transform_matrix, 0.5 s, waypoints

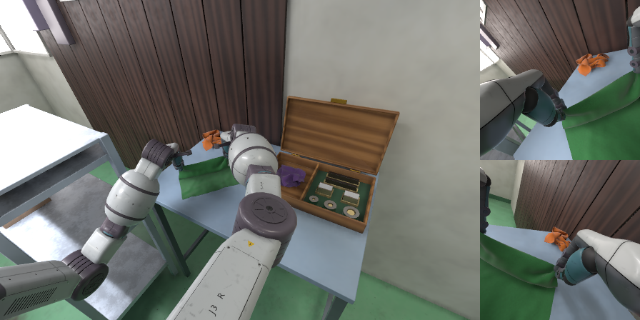R 960 230 930, 7 23 -97, 66 72 22, 0, tips 20 51 152, 29 62 154, 4 59 154. L 795 378 931, 22 10 -97, -66 -72 -22, 0, tips 20 -46 154, 31 -61 154, 4 -58 153. Base. Camera 289 -304 1554, 65 45 -61, 52 -85 -8
right matrix: -0.747 0.661 0.075 0.960 0.658 0.717 0.229 0.230 0.098 0.220 -0.971 0.930; gripper: 0.000; thumb: 0.020 0.051 0.152; index: 0.029 0.062 0.154; middle: 0.004 0.059 0.154
left matrix: 0.723 -0.656 0.216 0.795 -0.685 -0.722 0.099 0.378 0.091 -0.219 -0.971 0.931; gripper: 0.000; thumb: 0.020 -0.046 0.154; index: 0.031 -0.061 0.154; middle: 0.004 -0.058 0.153
base: 0.000 0.000 0.000

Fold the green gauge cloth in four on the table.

right matrix: -0.745 0.660 0.092 0.968 0.660 0.712 0.239 0.240 0.092 0.239 -0.967 0.932; thumb: 0.026 0.084 0.137; index: 0.029 0.039 0.144; middle: 0.007 0.050 0.148
left matrix: 0.721 -0.652 0.233 0.803 -0.686 -0.719 0.113 0.389 0.094 -0.242 -0.966 0.934; thumb: 0.026 -0.083 0.137; index: 0.028 -0.037 0.143; middle: 0.007 -0.049 0.148
